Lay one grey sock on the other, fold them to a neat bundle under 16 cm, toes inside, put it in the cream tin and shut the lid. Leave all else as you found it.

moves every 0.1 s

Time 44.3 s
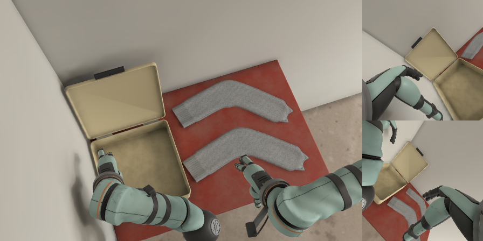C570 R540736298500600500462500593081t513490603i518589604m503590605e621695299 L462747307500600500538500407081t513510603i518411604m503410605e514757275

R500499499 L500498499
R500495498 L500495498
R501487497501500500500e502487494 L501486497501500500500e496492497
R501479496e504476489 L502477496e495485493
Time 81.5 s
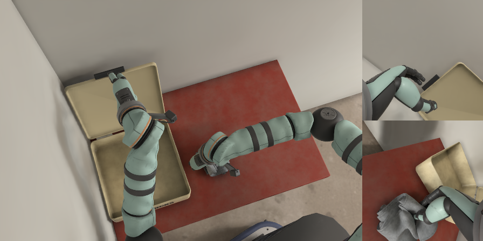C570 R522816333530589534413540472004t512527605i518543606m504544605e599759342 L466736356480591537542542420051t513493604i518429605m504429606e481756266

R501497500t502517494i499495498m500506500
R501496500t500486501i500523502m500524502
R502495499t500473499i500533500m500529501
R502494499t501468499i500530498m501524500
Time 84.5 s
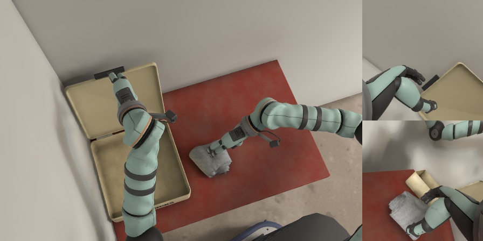C570 R535813339476597490410474464062t513502604i518576605m504577605e637777343 L466736356480591537542542420051t513493604i518429605m504429606e481756266

R498531494500505500500t500506500i500493500m500495500
R499525496501503500500t500506500i500494500m500495500
R500514498t500505500i500494500m500495500
R501505499t500505500i500494500m500495500
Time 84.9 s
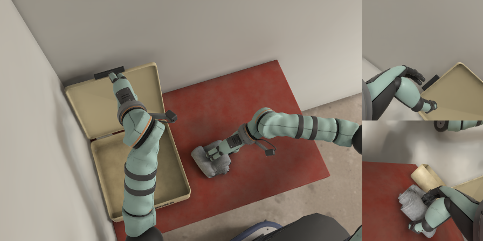C570 R534822338476597491409474467049t513508604i518569605m504571605e637783339 L466736356480591537542542420051t513493604i518429605m504429606e481756266

R501502499t500505500i500495500m500495500
Rt500505500i500495500m500495500
Ri500495500m500495500
Rt500504500i500495500m500495500
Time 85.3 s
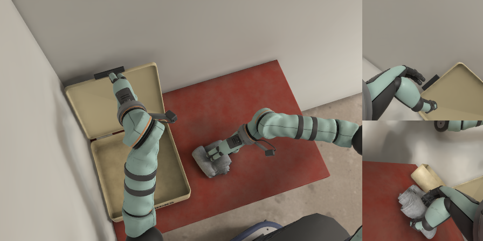C570 R534822338475597491409474467042t513513604i518567605m504568605e637783338 L466736356480591537542542420051t513493604i518429605m504429606e481756266

Rt500504500m500495500
Rt500504500i500495500m500495500
Rt500504500m500495500
R501502500t500504500m500494500
Ri500495500
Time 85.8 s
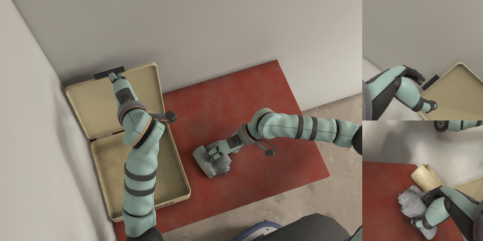C570 R534822338475596491409474467036t513517604i518565605m504566606e637783338 L466736356480591537542542420051t513493604i518429605m504429606e481756266

R502502500t500504500m500499499
Rt500504500
Rt500504500i501500500
Rt500504500i500499500m499500500
Rt500505500i500499500
Ri500499500
R501502499t500505500i500499500m500499500
Ri500499500m501500500
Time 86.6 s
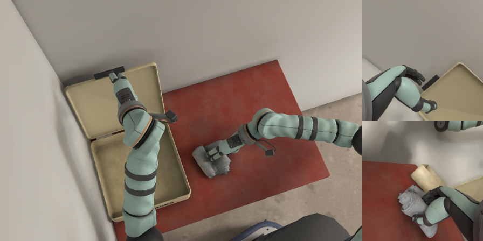C570 R534822338475596491409474467032t513523605i518567605m503568605e637783338 L467736356480591537542542420051t513493604i518429605m504429606e481756266

R501503500t500505499i500499500
Rt500506499i500499500
R501501499i500499500
R500496499i500499500m499500500
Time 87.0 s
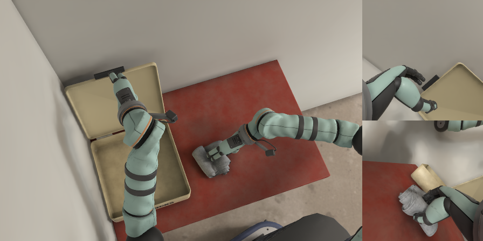C570 R534822338475596491409474467030t513526605i518568605m504569605e637783338 L467736356480591537542542420051t513493604i518429605m504429606e481756266

R498489500t500504500
R497483500500501500500t500504500i500499500
R498477499500502500500t500504500
R498466499500505500500t500505500
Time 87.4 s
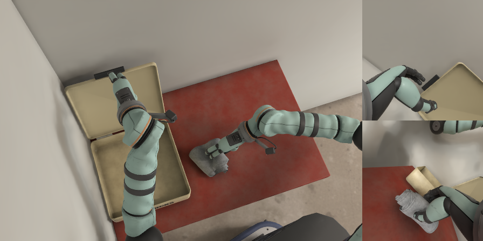C570 R533814338476597492408474469026t513530605i518568605m503569605e637780341 L466736356480591537542542420051t513493604i518429605m504429606e481756266

R498457500500508500500t500505500
R498453499500509500500t500505499
R497452499500510500500t500506499e496484511
R493453498500511500500
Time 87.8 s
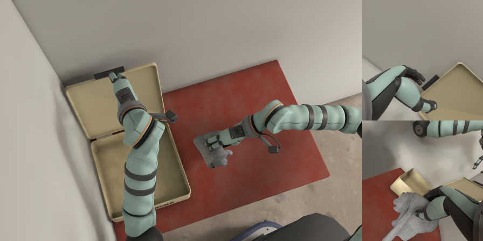C570 R532794338475597496405474483021t513535605i518568605m503569605e637773346 L466736356480591537542542420051t513493604i518429605m504429606e481756266

R490458497500510500500t500504500
R493474497499506500500t500504500
R498490498t500505500
Rt502514494i500490499m501495499
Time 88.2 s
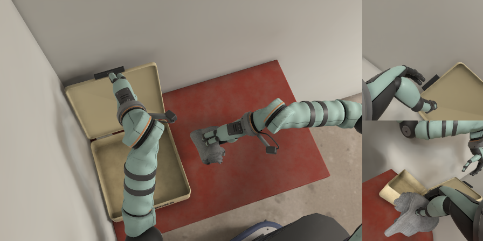C570 R529785338475597497404474491018t512538605i518568605m503569605e633767349 L466736356480591537542542420051t513493604i518429605m504429606e481756266

Rt504529485i499479496m501488498
Rt506537476i499472492m501484496
Ri499473491m500485496
R500499499
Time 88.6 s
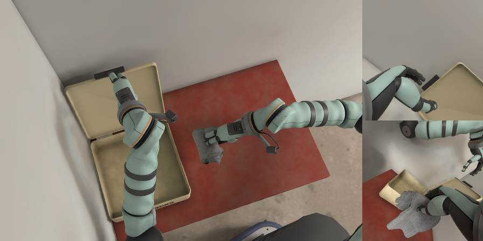C570 R529785338474597497404474491008t513544603i517564605m504565605e633767349 L466736356480591537542542420051t513493604i518429605m504429606e481756266

R489491497501503502500
R473480493501507505500t506534477
R462480489500508506500
R456489487500506507500
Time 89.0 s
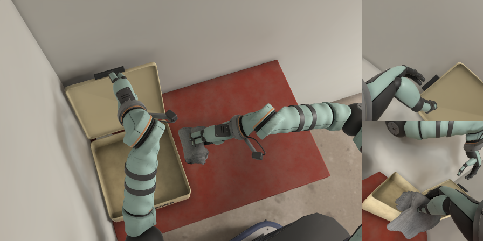C570 R516779335468595500405468499008t513544603i517564605m503565605e623767348 L466736356480591537542542420051t513493604i518429605m504429606e481756266

R453496486501506507500
R453499486501506507500
R453499486501505508500
R454500486501505508500e463499480
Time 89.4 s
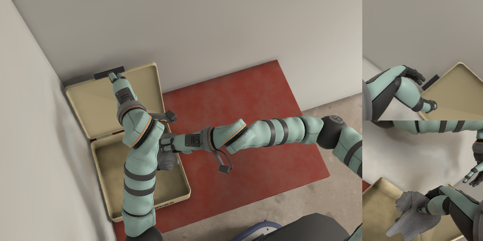C570 R494779329459591503409459506008t512544603i517564605m503566605e605769340 L466736356480591537542542420051t513493604i518429605m504429606e481756266

R454500487501506508500e464494480
R454500487501506508500
R457506487501505508500
R462515489501505507500e471498471
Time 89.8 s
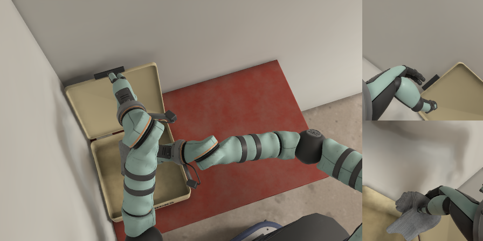C570 R474782324450586508415450513008t512544603i517564605m503566605e590767329 L466737356480591537542542420051t513493604i518429605m504429606e481756266

R474525492e479496480
R487533496e489497489
R499534499e496498496
R507531500500501499500e501498501
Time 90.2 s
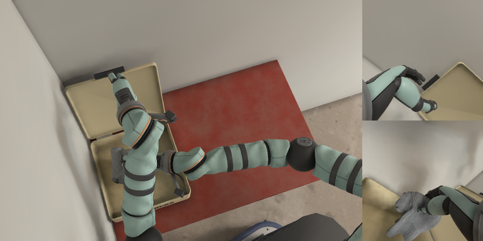C570 R468796323449586509416448514008t512544603i517564605m503566605e584766323 L466736356480591537542542420051t513493604i518429605m504429606e481756266

R513527498499500496500e503498505
R516523497498500493500e505500507
R518520497498500492500e506502507
R519519497499500492500e507504506
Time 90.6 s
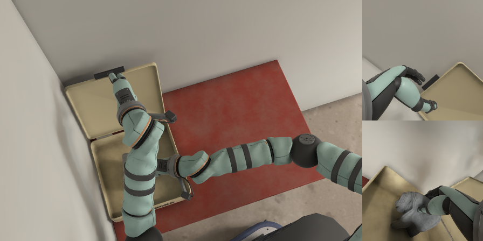C570 R475807322458590507411457515008t511544603i517564605m503566605e587767326 L466737356480591537542542420051t513493604i518429605m504429606e481756266

R519519496499500493500e507504504
R519520496499500493500e506504504
R517518497499500493500e505503503
R515517497498500493500e503503502
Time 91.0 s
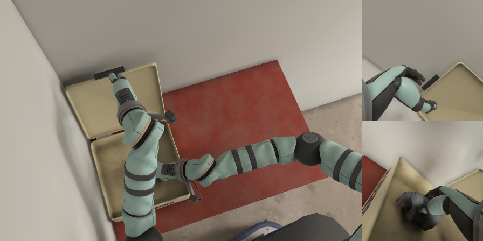C570 R483817321468594506407467516008t511544603i517564605m503566605e590769328 L466736356480591537542542420051t513493604i518429605m504429606e481756266

R512514498498500493500
R510511498499500494500
R506506499
R504503499500500498500i500474492
